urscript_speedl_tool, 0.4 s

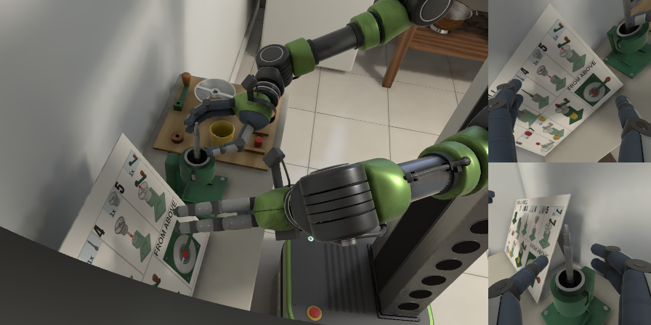R -34 600 562, -81 13 -57, -57 -3 82, 60, tips 0 -39 146, 12 38 147, -12 38 147. L 0 554 354, -78 58 23, 61 62 49, 126, tips 0 75 145, 12 -74 147, -12 -74 147. Base. Camera 782, 6 77 64, 100 -7 0

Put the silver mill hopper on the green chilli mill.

speedl(in_tool([-0.025, 0.047, -0.039, 0.45, -0.03, -0.51]), a=5) # right
rq_move(16) # right
set_thumb([0.000, -0.044, -0.001]) # right
set_index([0.000, 0.043, -0.002]) # right
set_middle([0.000, 0.047, -0.002]) # right
speedl(in_tool([0.000, 0.000, 0.000, 0.00, 0.00, 0.00]), a=5) # left
rq_move(0) # left
set_thumb([0.000, 0.000, 0.000]) # left
set_index([0.000, 0.000, 0.000]) # left
set_middle([0.000, 0.000, 0.000]) # left
set_base([0.000, 0.000, 0.000])
